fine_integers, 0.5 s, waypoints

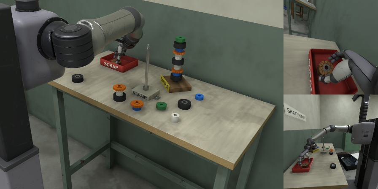R 588 148 833, -24 24 -94, 70 71 0, 54, tips 13 6 105, 20 72 106, 5 71 105, -9 36 47. Base. Camera -429 -761 1396, 70 52 -48, 61 -79 4
58766,14840,83323,-10647,-26054,-1868,5356,1306,566,10466,2009,7229,10556,487,7136,10519,-906,3571,4745,0,0,0

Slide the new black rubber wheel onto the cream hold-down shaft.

42034,15670,85718,-5696,-27432,-894,5725,1318,475,10462,2002,7443,10553,489,7358,10517,-809,3409,5563,-9,20,1
